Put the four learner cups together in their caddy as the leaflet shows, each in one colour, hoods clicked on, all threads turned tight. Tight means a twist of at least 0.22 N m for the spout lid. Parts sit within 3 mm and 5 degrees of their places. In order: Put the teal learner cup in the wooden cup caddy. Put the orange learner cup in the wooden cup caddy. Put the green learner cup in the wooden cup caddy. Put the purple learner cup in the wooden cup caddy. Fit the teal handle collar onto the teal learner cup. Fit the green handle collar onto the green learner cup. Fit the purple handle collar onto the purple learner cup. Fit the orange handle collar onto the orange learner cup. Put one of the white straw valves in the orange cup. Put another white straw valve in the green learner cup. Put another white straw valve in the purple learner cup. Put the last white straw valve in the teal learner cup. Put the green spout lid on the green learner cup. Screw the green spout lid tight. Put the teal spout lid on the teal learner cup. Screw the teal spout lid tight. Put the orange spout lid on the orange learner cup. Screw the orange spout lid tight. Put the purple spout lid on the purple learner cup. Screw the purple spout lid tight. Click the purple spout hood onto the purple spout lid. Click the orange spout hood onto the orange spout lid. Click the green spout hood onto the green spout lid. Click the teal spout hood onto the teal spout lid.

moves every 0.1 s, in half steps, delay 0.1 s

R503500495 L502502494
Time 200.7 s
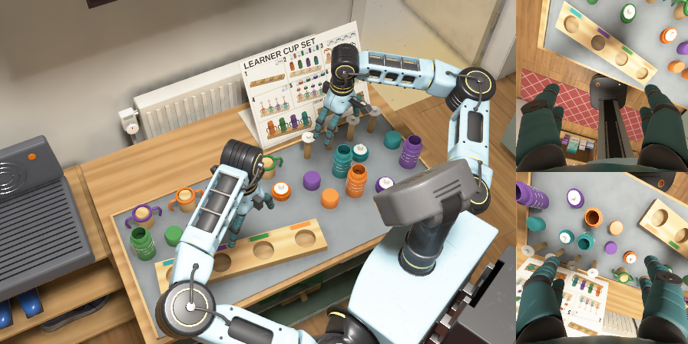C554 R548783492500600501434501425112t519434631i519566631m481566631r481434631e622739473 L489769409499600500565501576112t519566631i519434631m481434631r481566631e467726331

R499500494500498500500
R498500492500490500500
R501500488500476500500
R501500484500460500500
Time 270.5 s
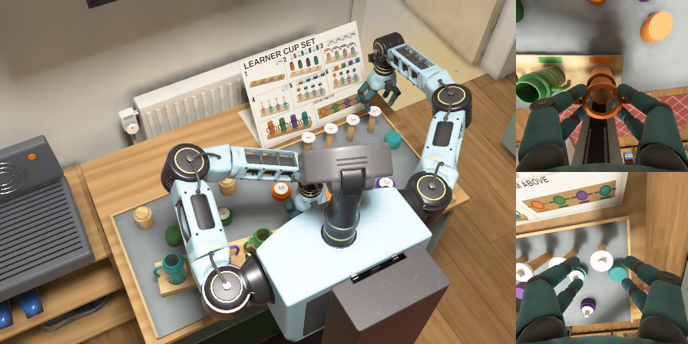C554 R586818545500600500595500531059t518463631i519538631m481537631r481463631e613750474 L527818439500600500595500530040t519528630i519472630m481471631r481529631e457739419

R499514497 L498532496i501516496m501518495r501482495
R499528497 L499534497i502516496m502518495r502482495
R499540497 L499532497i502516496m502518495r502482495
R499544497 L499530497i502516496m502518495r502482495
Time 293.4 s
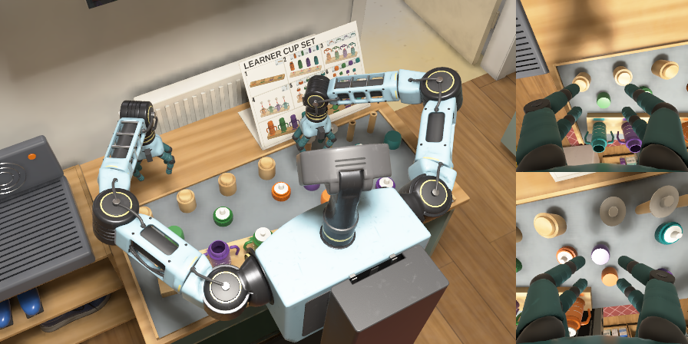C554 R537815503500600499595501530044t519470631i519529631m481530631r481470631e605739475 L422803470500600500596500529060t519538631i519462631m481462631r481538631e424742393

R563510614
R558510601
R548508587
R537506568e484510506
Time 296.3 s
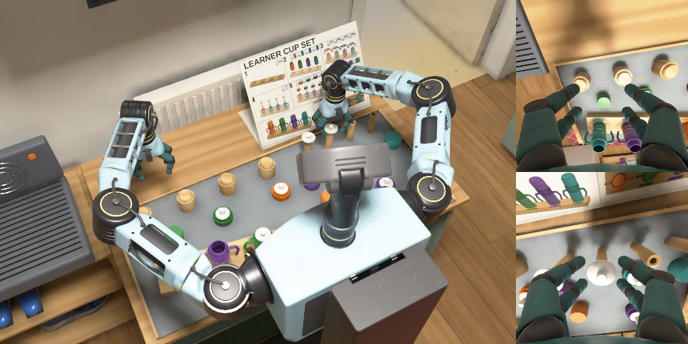C554 R550828527500600500595500530044t519470631i519529631m481530631r481470631e602747477 L423803470500600500596500529060t519538631i519462631m481462631r481538631e424741393

Rt500511500i500488500m500488500r500512500
Rt500511500r500512500
Rt500503500i500499500m500498500r500502500
Rt500502499i500495498m500495498r500506498
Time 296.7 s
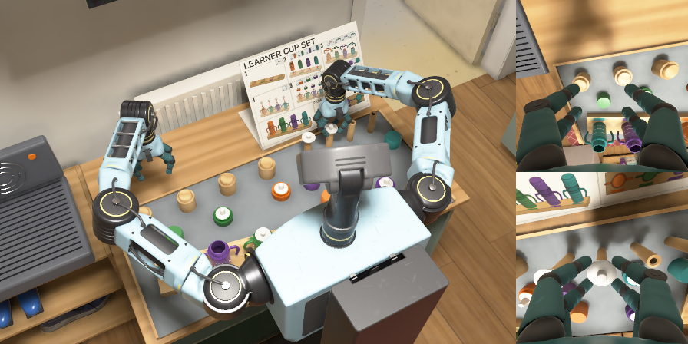C554 R550828527500600500595500530025t519479631i519521631m481521631r481479631e602747477 L423803470500600500596500529060t519538631i519462631m481462631r481538631e424741393

Rt500503498i500492497m500493497r500508497
R499496497t500505499i500491498m500492498r500509497
R499480497
R499460497
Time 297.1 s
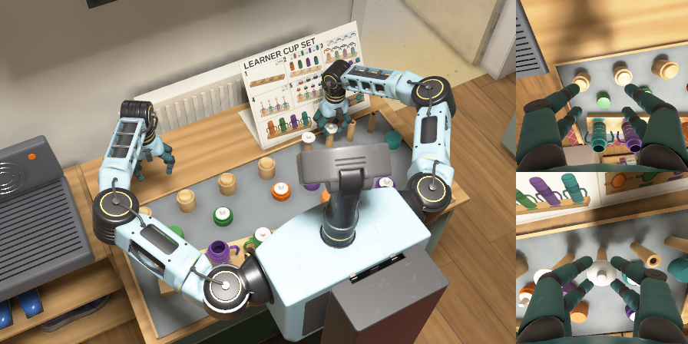C554 R550827527500600500595500530023t519480630i519519630m481520630r481480631e602747477 L423803470500600500596500529060t519538631i519462631m481462631r481538631e424741393

R501432498
R501410496
R499392494
R492386487e505456489
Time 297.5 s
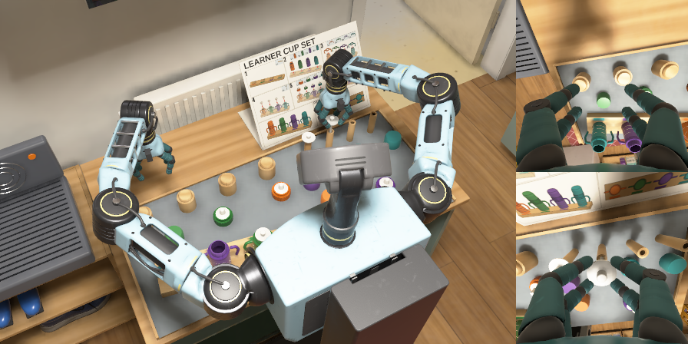C554 R550816527500600500595500530023t519480630i519519631m481520630r481480631e604743476 L423803470500600500596500529060t519538631i519462631m481462631r481538631e424741393

R476398464500500500500e502456489
R456416440e497458491
R438442416
R428462402
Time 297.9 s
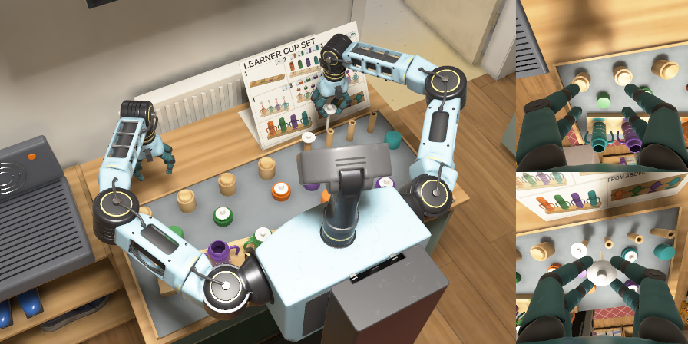C554 R544798519500600501595500530023t519480631i519519631m481520630r481480631e606735474 L423803470500600500596500529060t519538631i519462631m481462631r481538631e424741393

R421478395
R421488392
R419494391
R419498391e450478503
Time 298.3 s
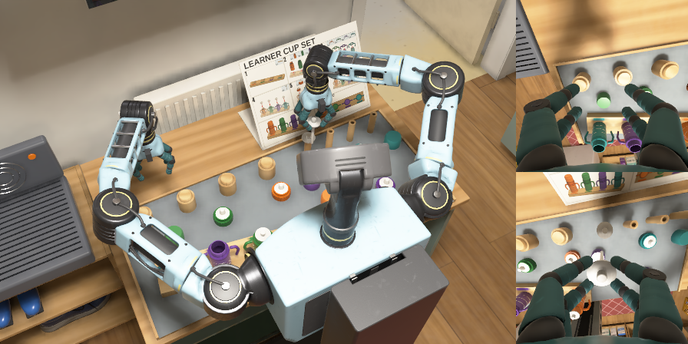C554 R530796502500600501595499530023t519480631i519519631m481520630r481480631e601731474 L422803470500600500596500529060t519538631i519462631m481462631r481538631e424741393

R417498390
R419500388
R419500388
R420500389
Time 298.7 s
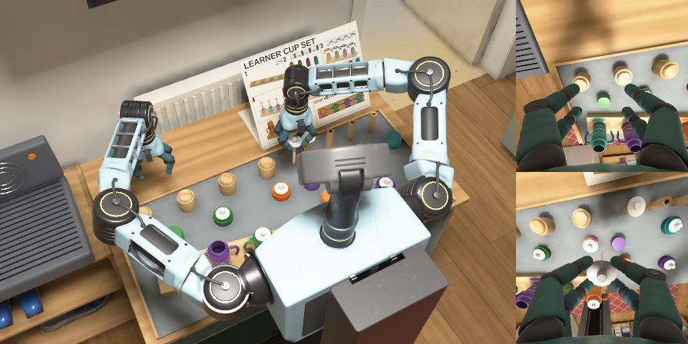C554 R516795483500600501595499530023t519480631i519519631m481520630r481480631e591727474 L422803470500600500596500529060t519538631i519462631m481462631r481538631e424741393

R420500389e416482492
R419500391
R419500391
R419500391
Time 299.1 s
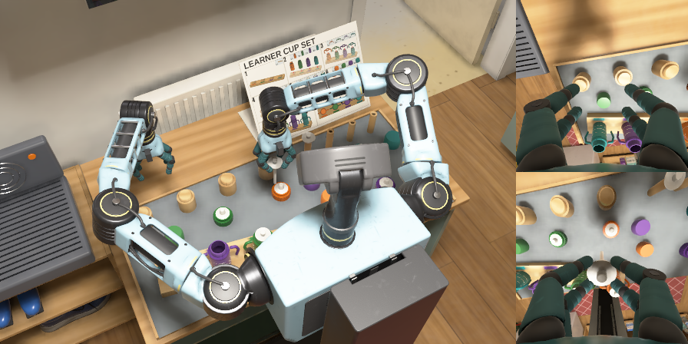C554 R502795465501600501595499530023t519480631i519519631m481520630r481480631e577724472 L422803470500600500596500529060t519538631i519462631m481462631r481538631e424741393

R419498388
R420500389
R420500389
R420500389e402500449
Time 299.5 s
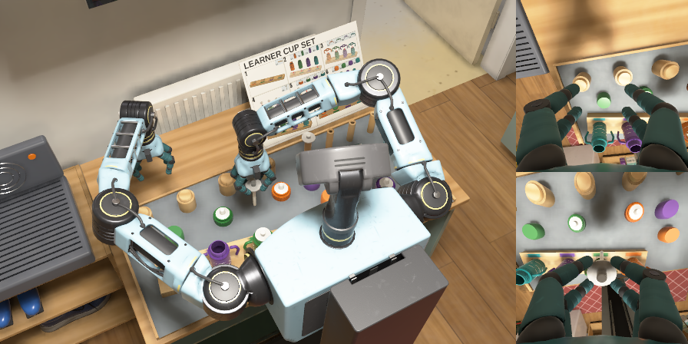C554 R490795449501600501595499530023t519480631i519519631m481520630r481480631e564723468 L422803470500600500596500529060t519538631i519462631m481462631r481538631e424741393

R422500390
R424500394
R433500405
R443500419
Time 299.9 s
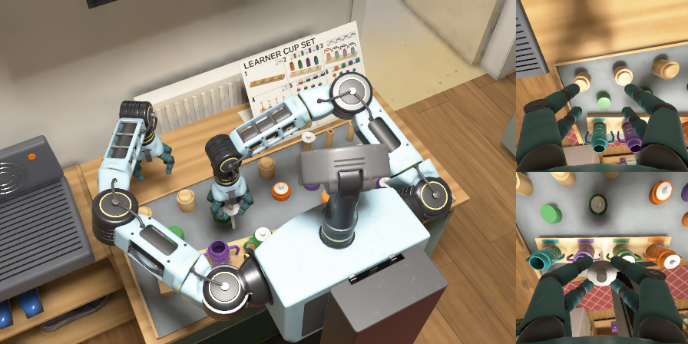C554 R476795431501600501595499530023t519480631i519519631m481520630r481480631e548723459 L422803470500600500596500529060t519538631i519462631m481462631r481538631e424741393

R457500438
R468500455
R483498472
hold
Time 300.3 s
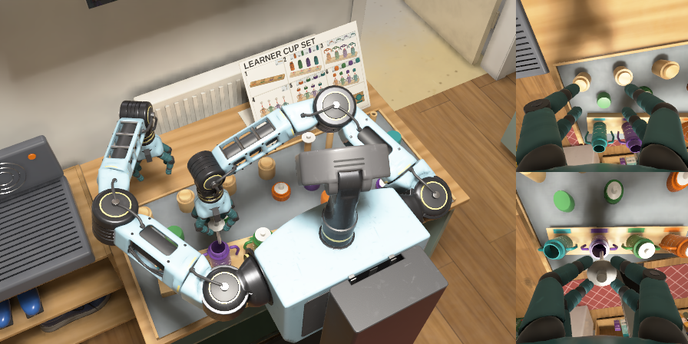C554 R468795420501600501595499530023t519480631i519519631m481520630r481480631e537726450 L422803470500600500596500529060t519538631i519462631m481462631r481538631e424741393

hold
hold
R503500499
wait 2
R504500501
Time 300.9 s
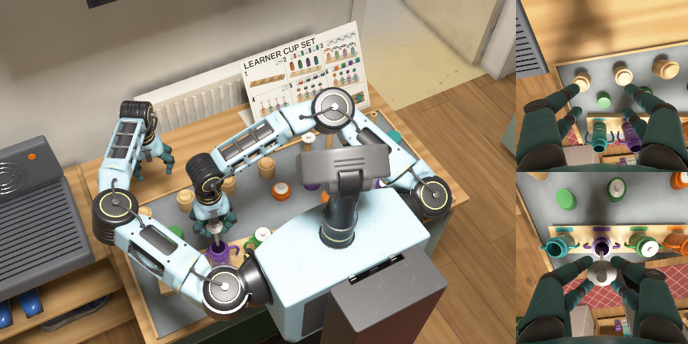C554 R468795420500600500595500530023t519480631i519519631m481520630r481480631e537726450 L422803470500600500596500529060t519538631i519462631m481462631r481538631e424741393

hold
hold
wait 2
R503516499
R503536499
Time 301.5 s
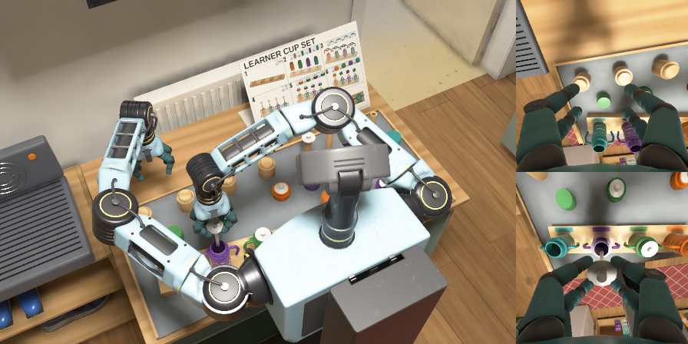C554 R468796420500600500595500530023t519480631i519519631m481520630r481480631e537726450 L422803470500600500596500529060t519538631i519462631m481462631r481538631e424741393

R502562501
R502582501
R503590499
R503586499
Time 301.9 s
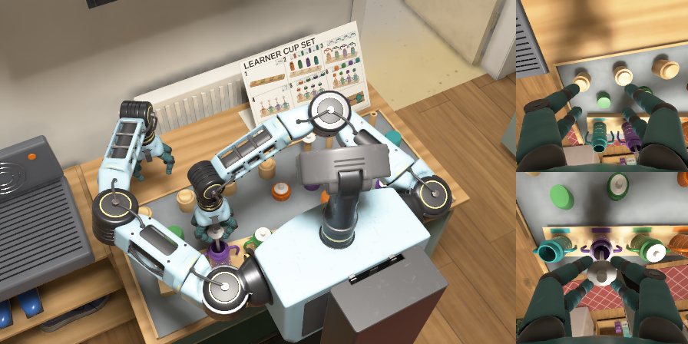C554 R468807420500600500595500530023t519480631i519519631m481520630r481480631e535731450 L422803470500600500596500529060t519538631i519462631m481462631r481538631e424741393

R503570499
R503554499t499504499r501507499
R503540499
R503532499
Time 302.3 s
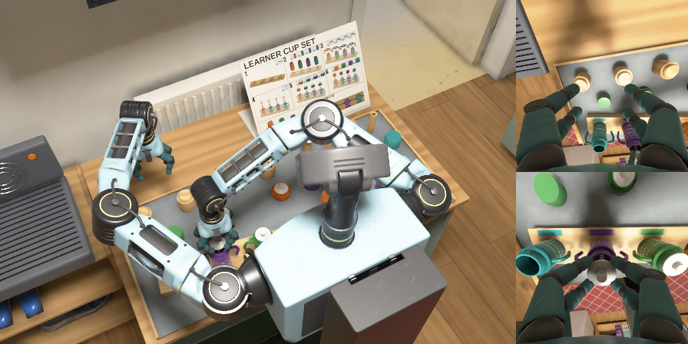C554 R468818420500600500595500530023t519480630i519519631m481520630r481480631e533736450 L422803470500600500596500529060t519538631i519462631m481462631r481538631e424741393

hold
R503508499
hold
hold
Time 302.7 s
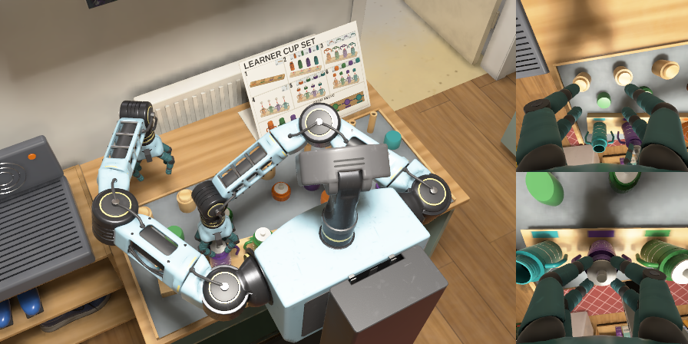C554 R468822421500600500595500530023t519480631i519519631m481520630r481480631e532738450 L422803470500600500596500529060t519538631i519462631m481462631r481538631e424741393

R503500499500498500500t500502499i500496499m500497499r500503499
Rt500501500i500501500m500501500r500499500
Rt500498500i500502500m500502500r500498500
Rt500496500i500504500m500504500r500496500
Rt500490500i500509500m500509500r500490500
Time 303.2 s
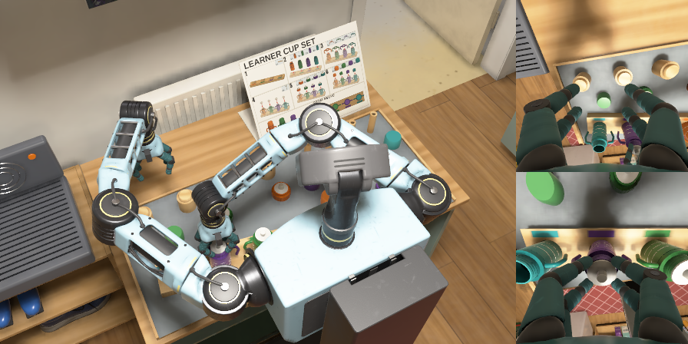C554 R468822421500600500595500531026t519479631i519521631m481522631r481478631e532738450 L422803470500600500596500529060t519538631i519462631m481462631r481538631e424741393

Rt500490500i500510500m500509500r500489499
Rt500494500i500507500m500505500r500494499
Ri500503500r500498500
R503488499
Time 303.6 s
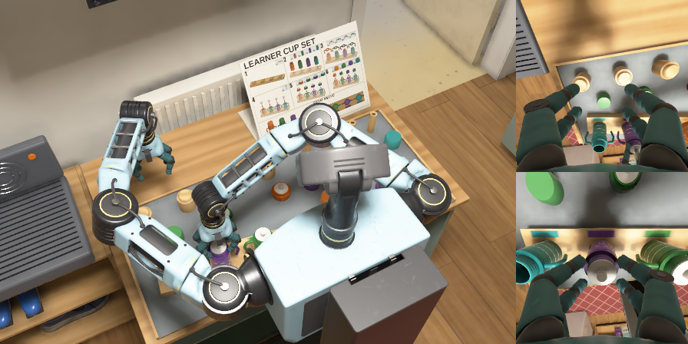C554 R468822421500600500595500531044t519470631i519530631m481530631r481469631e532738450 L422803470500600500596500529060t519538631i519462631m481462631r481538631e424741393

R504472501
R513452513r500501500
R529440536
R548442561
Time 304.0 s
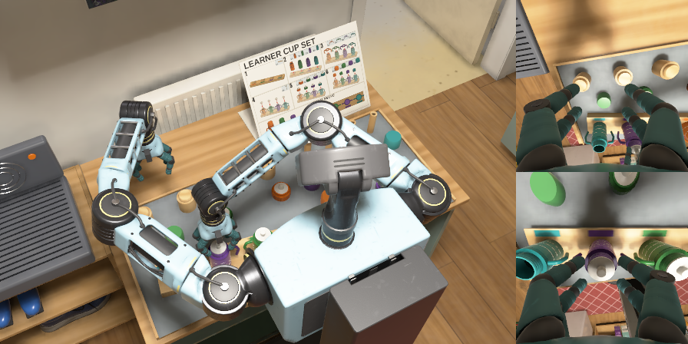C554 R469817422500600500595500531044t519470631i519530631m481530631r481470631e535734452 L422803470500600500596500529060t519538631i519462631m481462631r481538631e424741393

R567456588
R578474603
R584488609
R587500611
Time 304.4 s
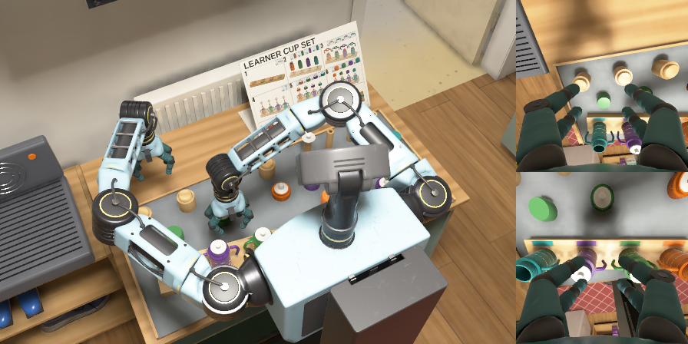C554 R479810436499600500595501531044t519470631i519530631m481530631r481470631e549729463 L422803470500600500596500529060t519538631i519462631m481462631r481538631e424741393

R586504613501502498500
R586508613
R586508613
R589510612
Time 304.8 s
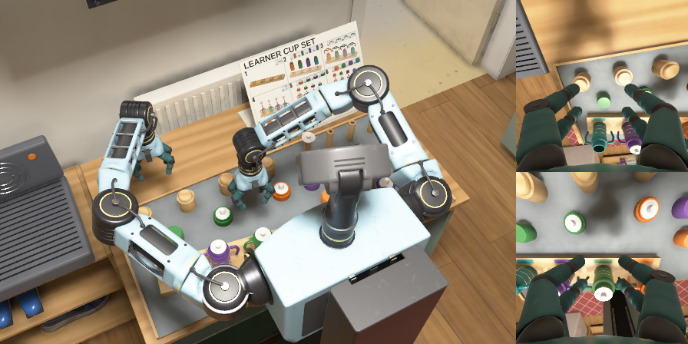C554 R494811455499600500595501530044t519470631i519530631m481530631r481470631e566729472 L422803470500600500596500529060t519538631i519462631m481462631r481538631e424741393

R587508611
R586510613
R586508613
R586508613e574514508
